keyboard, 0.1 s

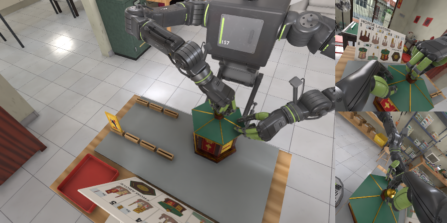R 138 506 423, 3 100 -1, 88 -3 -48, 19, tips 15 30 124, 24 63 125, 6 65 124, -10 41 57, -22 41 52. L 201 546 385, -73 52 44, 51 -1 86, 9, tips 15 -30 125, 15 -63 125, 6 -44 74, -10 -40 66, -21 -39 60. Base. Camera 732, -6 76 64, 100 8 0

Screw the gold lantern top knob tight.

R> e8 x15 thumb 0 2 -1 index 0 -1 -1 middle 0 -2 -1 L> x1
